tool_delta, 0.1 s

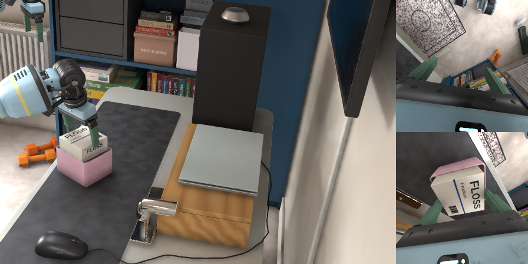R -268 795 1294, 11 98 15, -79 0 61, 98. L -544 690 1813, 0 100 0, -58 0 81, 110. Camera 1688, 4 50 86, 100 -9 0

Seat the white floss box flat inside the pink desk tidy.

R501500505500500500495 L500500500
